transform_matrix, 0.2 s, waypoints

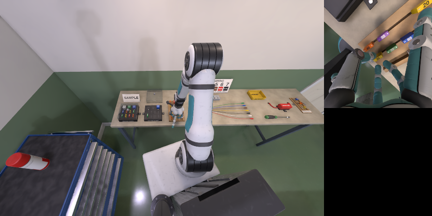R 439 -119 910, 0 0 -100, -34 -94 0, 26, tips 0 -21 146, 111 -36 131, 13 17 146, -12 17 146, -111 -36 131. Base. Camera 11 162 1723, 55 -19 -81, -33 -94 0
matrix: 0.942 -0.335 0.000 0.439 -0.335 -0.942 0.001 -0.119 0.000 -0.001 -1.000 0.910; gripper: 0.026; thumb: 0.000 -0.021 0.146; index: 0.111 -0.036 0.131; middle: 0.013 0.017 0.146; ring: -0.012 0.017 0.146; little: -0.111 -0.036 0.131
base: 0.000 0.000 0.000

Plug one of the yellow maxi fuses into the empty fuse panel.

matrix: 0.942 -0.337 0.000 0.438 -0.337 -0.942 0.002 -0.120 -0.001 -0.002 -1.000 0.908; index: 0.113 -0.037 0.129; ring: -0.012 0.017 0.147; little: -0.113 -0.037 0.130
